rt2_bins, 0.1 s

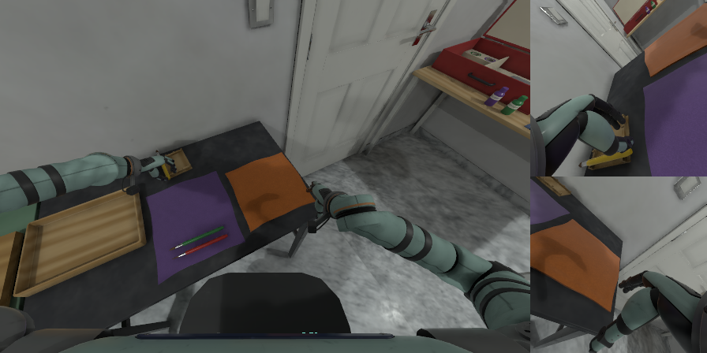R 370 -147 868, 5 1 -100, 99 15 5, 81, tips 13 -10 103, 18 89 104, 3 90 105. L 499 333 843, 11 -11 -99, -82 55 -16, 23, tips 13 -22 104, 17 -57 106, 3 -57 105. Base. Head 0 50. Camera 119 0 1386, 56 0 -83, 0 -100 0

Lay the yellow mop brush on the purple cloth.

0 128 128 128 128 128 128 0 128 128 128 128 128 128 128 128 128 137 134 128 128 127 116 182 128 128 128 128 128 128 128 128 128 128 128 128 128 128
